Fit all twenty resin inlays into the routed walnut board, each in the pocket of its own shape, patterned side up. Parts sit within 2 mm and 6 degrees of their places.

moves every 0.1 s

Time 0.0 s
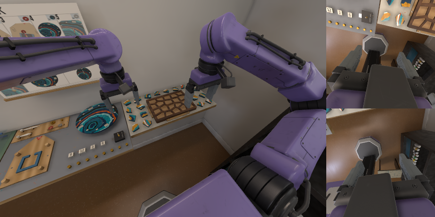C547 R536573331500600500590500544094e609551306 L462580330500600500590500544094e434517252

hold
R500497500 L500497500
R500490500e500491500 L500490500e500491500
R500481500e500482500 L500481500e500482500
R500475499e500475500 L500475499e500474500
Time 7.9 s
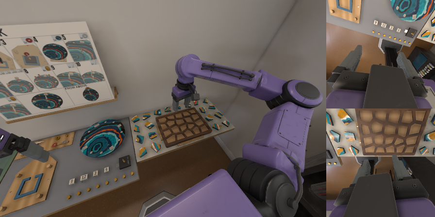C547 R524601349500600500586500551058e601556317 L405583274500600500590500544094e379547197

R489507500500497501500
R473517501501493501500
R455529503501489502500
R436540504502484503500e454500530
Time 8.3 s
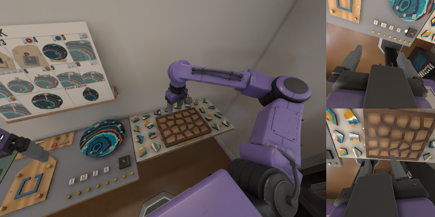C547 R514608350499600501581501558051e595555320 L405582275500600500590500544094e378547197

R424548505502481504500e441507534
R418552504503480504500e434513533
R416553504503479504500e429520529
R416552504504479505500e427525523
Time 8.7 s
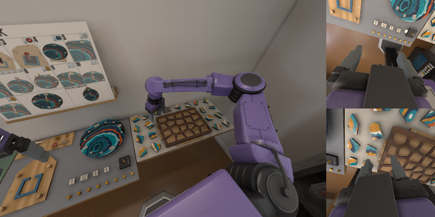C547 R487625351496600502565501576051e574558331 L405583274500600500590500544094e379547197

R417552503504479505500e427531516
R423548503504481505500
R433542502504484504500
R452529502503488503500
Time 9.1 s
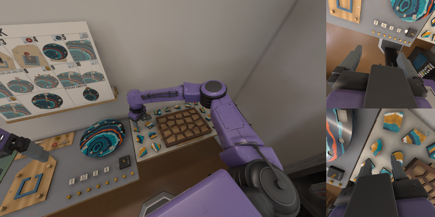C547 R461641352491600504548501588051e549568335 L405583274500600500590500544094e379547197

R471518501503493502500
R487508501502496502500
hold
hold
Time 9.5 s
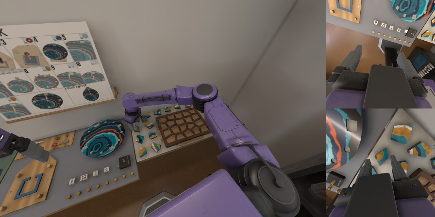C547 R456645353489599505543500590051e542571335 L405583275500600500590500544094e379547197

hold
hold
R500508500
R501517500500501500500e501510500
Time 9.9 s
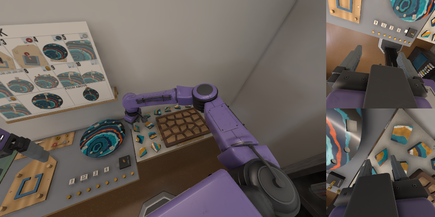C547 R456646353489599505543500590051e542571335 L405583275500600500590500544094e379547197

R501525499e499516501
R501526500
R500522500
R501517500
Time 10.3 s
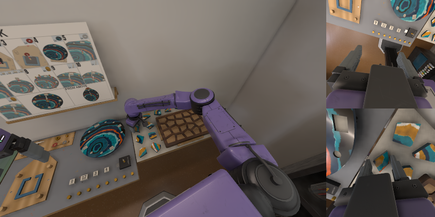C547 R456655353489599505544500590051e541576335 L405583274500600500590500544094e379547197

R500509500
R500504499500500500480
hold
hold
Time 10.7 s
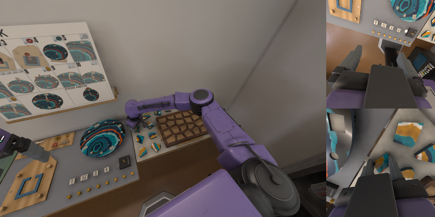C547 R456656353489599505544500590040e541577335 L405583275500600500590500544094e379547197

hold
R500499500
R500494500
R501486500
R501476500
R504470500500502500500e509485501
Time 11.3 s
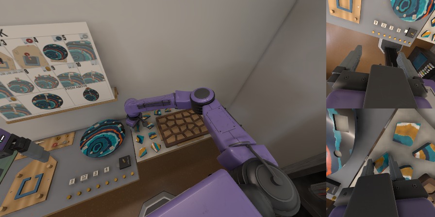C547 R456653352489599505544500590040e542575335 L405583274500600500590500544094e379547197

R515472501499507500500e518485502
R531480501499513500500e530486503
R551489502499521499500e547485502
R568496501499528499500e559484499
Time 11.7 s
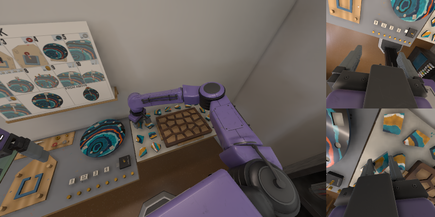C547 R465644353490599507555500583040e551569336 L405583275500600500590500544094e379547197

R580499501499533498500e568486494
R584500501499535499500e569491489
R585500501499535499500e572493482
R585501502499536499500e571498476
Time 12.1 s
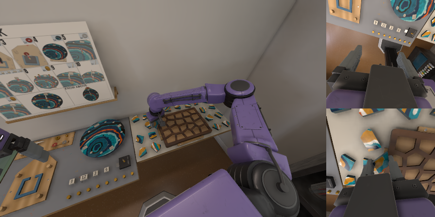C547 R492644354493599510583500556040e575566333 L405583275500600500590500544094e379547197

R586502501499536499500e571503469
R585503501500536499500e567509464
R578504501500533499500
R568507500501529499500
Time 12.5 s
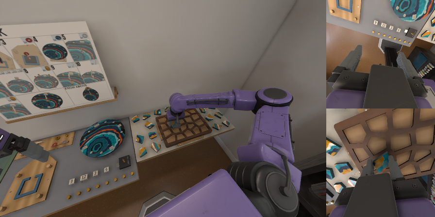C547 R521644354497599511599501517040e599568321 L405582275500600500590500544094e379547197

R548508500500520499500
R530507500500512499500
R514505501500506499500
hold
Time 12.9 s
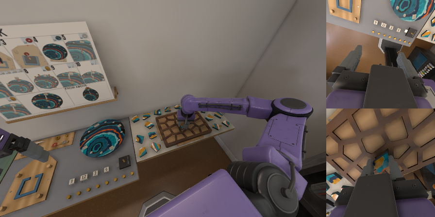C547 R534647355500599512600500499040e607571314 L405583275500600500590500544094e379547197

hold
hold
R501503500
R501506501
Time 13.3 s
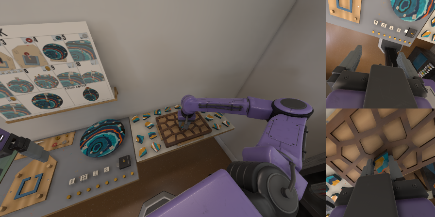C547 R534647355501599512600500498040e608571314 L405583275500600500590500544094e379547197

R501508501
R501508501
R501508500
R500507500
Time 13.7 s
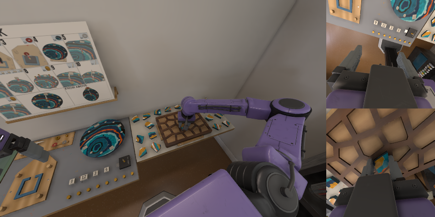C547 R535650355501599512600500498040e607571314 L405583274500600500590500544094e379547197

R500506500
R500505500
hold
hold
hold
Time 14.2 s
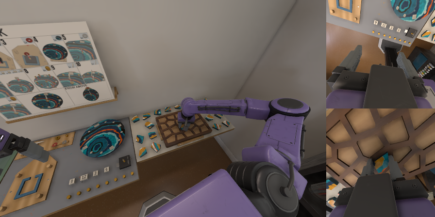C547 R535652355500599512600500498040e607571314 L405583275500600500590500544094e379547197

R500501500500500500510
R500501500500500500505
hold
hold
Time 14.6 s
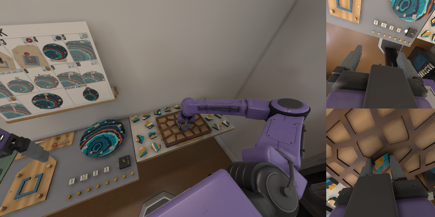C547 R535652355500599512600500498045e607571314 L405583275500600500590500544094e379547197

R500498500
R500493500
R500487500
R499481501
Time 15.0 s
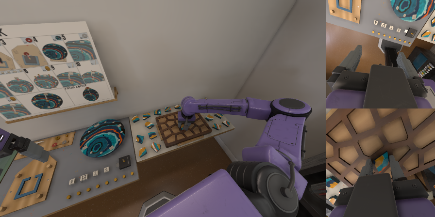C547 R535649355500599512600500498045e607571314 L405583274500600500590500544094e379547197

R495481507
R489487518
R480493534500501500513e474490523
R471498550e460489532
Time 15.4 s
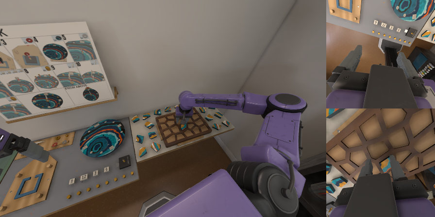C547 R530645362501599512600500497058e604569317 L405582275500600500590500544094e378547197

R464499561500502500500e449491536
R460500566500502500500e440493536
R460499565e439499531
R463499560501501501500e440504526
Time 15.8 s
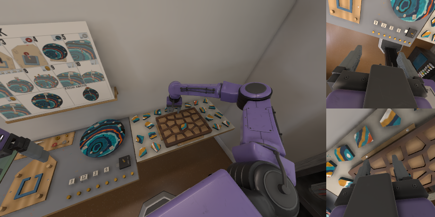C547 R517645384501599511600499495058e584566329 L405582274500600500590500544094e379547197

R471499547501501501500e453506517
R481500531
R490500516
R497500507
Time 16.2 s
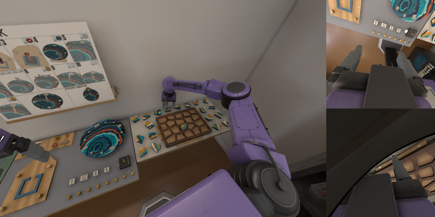C547 R511645394501599511600500494058e571568334 L405583274500600500590500544094e379547197

hold
hold
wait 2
R500508501
R500517501
